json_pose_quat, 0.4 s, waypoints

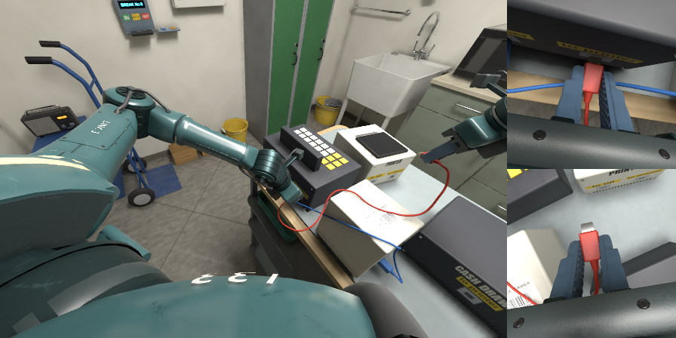R 585 -149 255, 26 27 -93, 73 -69 1, 17. L 477 115 57, 43 -27 -86, -52 -86 1, 17. Base. Head 30 45. Camera 99 41 540, 62 35 -71, 50 -87 0
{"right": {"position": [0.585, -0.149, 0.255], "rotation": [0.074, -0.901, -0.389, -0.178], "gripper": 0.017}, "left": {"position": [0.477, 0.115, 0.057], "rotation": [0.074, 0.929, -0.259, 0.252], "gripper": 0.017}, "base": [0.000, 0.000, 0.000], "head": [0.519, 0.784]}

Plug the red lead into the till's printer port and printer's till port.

{"right": {"position": [0.586, -0.149, 0.254], "gripper": 0.009}, "left": {"position": [0.490, 0.108, 0.057], "rotation": [0.074, 0.926, -0.258, 0.266], "gripper": 0.009}}
